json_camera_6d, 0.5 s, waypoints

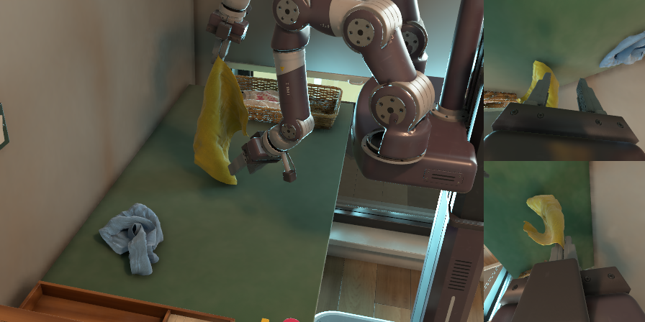R -65 -271 1613, -29 79 54, -92 -38 7, 6. L 2 18 1530, -55 45 71, -78 5 -63, 51. Base. Camera 1744, 2 -85 -53
{"right": {"position": [-0.065, -0.271, 1.613], "rotation": [-0.260, 0.478, -0.839, -0.922, -0.380, 0.070], "gripper": 0.006}, "left": {"position": [0.002, 0.018, 1.530], "rotation": [0.313, 0.894, -0.321, -0.776, 0.046, -0.629], "gripper": 0.051}, "base": [0.000, 0.000, 0.000]}

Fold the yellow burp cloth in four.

{"right": {"position": [-0.065, -0.271, 1.612], "rotation": [-0.260, 0.478, -0.839, -0.922, -0.380, 0.070], "gripper": 0.003}, "left": {"position": [0.024, -0.009, 1.592], "rotation": [0.327, 0.945, -0.027, -0.752, 0.242, -0.613], "gripper": 0.051}, "base": [0.000, 0.000, 0.000]}
